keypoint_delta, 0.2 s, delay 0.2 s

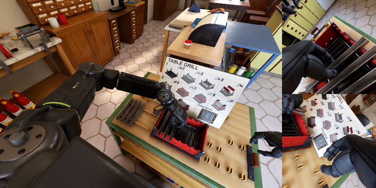R 413 428 125, -1 99 11, -10 -11 99, 18, tips 13 24 104, 20 55 106, 6 55 106, -8 34 55, -18 33 49. L 177 530 265, 4 100 2, -86 3 51, 10, tips 12 -28 105, 20 -50 105, 5 -50 106, -9 -35 47, -18 -35 43. Base. Head 29 49. Camera 641, 0 75 66, 100 0 0

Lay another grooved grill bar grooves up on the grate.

Rt500500500m500499500r500500499l500500499 L500505500509499496492500506t500495499i500502500m500503499r500500500l500500500 B500500500
